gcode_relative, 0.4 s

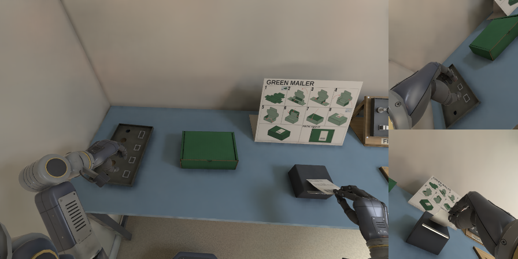R 348 -436 951, 79 1 -62, 62 1 79, 0, tips 15 42 124, 21 52 126, 4 54 125, -12 48 120, -28 50 110. L 405 280 973, 17 -4 -98, -95 25 -17, 30, tips 15 -24 125, 21 -69 126, 4 -70 125, -12 -70 122, -27 -72 109. Base. Camera 109 5 1503, 65 4 -75, 6 -100 0

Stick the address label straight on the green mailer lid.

T1 G91 G1 X-4.8 Y-0.5 Z45.5 A0.1 B6.0 C0.1 S0.0
T2 G91 G1 X0.4 Y0.1 Z-0.2 A0.0 B0.0 C0.0 S30.3
